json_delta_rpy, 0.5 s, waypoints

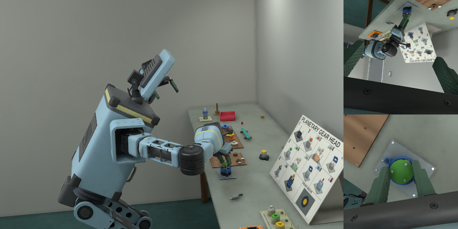R 511 -213 870, 35 25 -90, 57 -82 -1, 35. L 325 152 1154, 29 -73 -62, 95 29 11, 110. Base. Camera -54 -1865 1645, 18 94 -29, 97 -22 -8

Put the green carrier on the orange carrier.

{"right": {"position": {"x": -0.1, "y": 0.0, "z": -11.5}, "grip": 0.00}, "left": {"position": {"x": -0.1, "y": 0.0, "z": 0.1}}}
